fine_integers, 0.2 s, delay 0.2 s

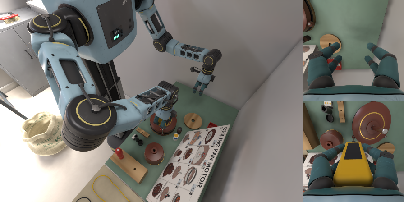R 374 -125 975, 0 0 -100, 19 98 0, 35, tips 18 -26 130, 19 25 130, -19 25 131, -19 -25 130. L 485 189 952, 0 0 -100, 18 98 0, 60, tips 18 38 131, 19 -39 131, -19 -38 131, -19 38 131. Base. Camera 475 -452 1583, -28 54 -79, 90 43 -2
37354,-12488,97508,3021,31264,2,3500,1838,-2579,13019,1857,2541,13049,-1857,2507,13064,-1857,-2457,13050,48474,18867,95206,2831,31264,48,6042,1848,3811,13144,1857,-3850,13112,-1857,-3797,13104,-1857,3763,13111,0,0,0

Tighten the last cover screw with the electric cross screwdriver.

37356,-12523,97301,3076,31261,6,2040,1804,34,12093,1957,-1449,10948,-1757,-1499,10868,-1757,1444,10952,48494,18843,95194,2831,31261,41,6000,1848,3793,13143,1857,-3819,13111,-1857,-3723,13098,-1857,3713,13056,11,-1,0
